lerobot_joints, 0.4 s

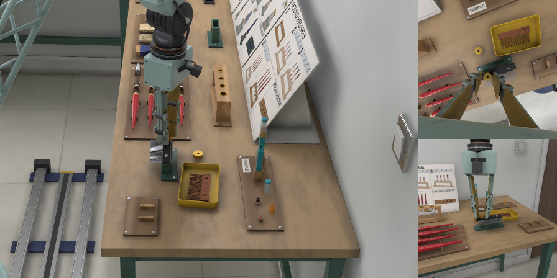R joints 37 39 108 0 33 -99, 617 -446 88, 0 0 -100, -88 48 0, 34. Torso joints 109. Base. Camera -917 -413 1136, 82 -8 -57, -6 -100 5
{"j1.pos": 37.3, "j2.pos": 38.9, "j3.pos": 107.9, "j4.pos": 0.4, "j5.pos": 33.4, "j6.pos": -99.2, "grip.pos": 19, "t1.pos": 108.6, "forward.pos": 0.0, "left.pos": 0.0, "turn_left.pos": 0.0}

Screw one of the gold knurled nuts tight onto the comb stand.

{"j1.pos": 37.3, "j2.pos": 38.8, "j3.pos": 108.1, "j4.pos": 0.2, "j5.pos": 33.0, "j6.pos": -110.7, "grip.pos": 8, "t1.pos": 108.6, "forward.pos": -0.1, "left.pos": 0.0, "turn_left.pos": 0.0}
